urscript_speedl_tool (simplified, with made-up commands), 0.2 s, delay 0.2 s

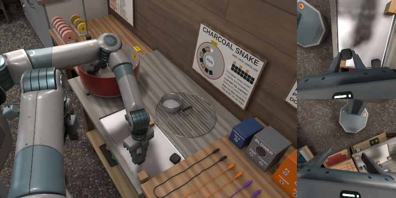R -200 592 372, 0 100 0, -1 0 100, 128. L -12 965 612, 1 100 0, 74 0 67, 43. Base. Camera 1034, 2 70 72, 100 -3 0

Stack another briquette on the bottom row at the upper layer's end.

right: speedl(in_tool([0.000, 0.000, 0.000, 0.00, 0.00, 0.00]), a=5)
right: rq_move(0)
left: speedl(in_tool([0.175, 0.046, -0.149, -0.01, 0.03, 0.09]), a=5)
left: rq_move(186)
set_base([-0.004, -0.004, 0.01])
